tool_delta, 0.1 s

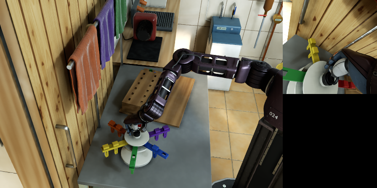R -29 941 842, 0 100 0, -89 0 46, 0, tips 13 47 96, 19 41 105, 4 37 101, -9 37 46, -19 36 42. Base. Camera 1093, 1 65 76, 100 -2 0

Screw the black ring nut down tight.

R501500482500500499500t501502501i498493497m499498499r500500501l500500501
